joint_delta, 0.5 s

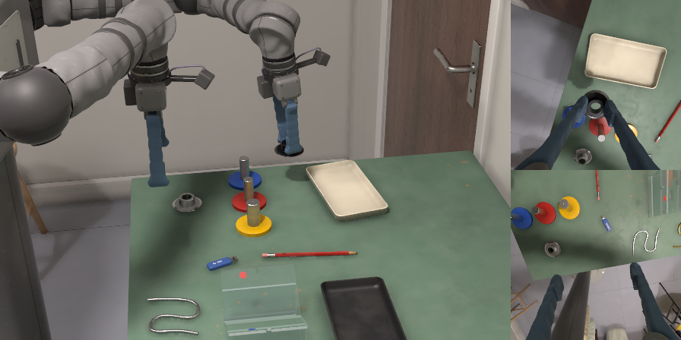R joints 111 38 -98 123 -105 104 -141, 399 -115 199, 0 0 -100, 20 -98 0, 124. L joints 86 27 -84 85 -138 115 -137, 607 129 111, 9 5 -99, 40 -92 -1, 31. Camera 738 -1375 936, -11 85 -51, 99 12 -3

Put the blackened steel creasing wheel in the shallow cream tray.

R500501500500500499500500 L478333489130522390360470
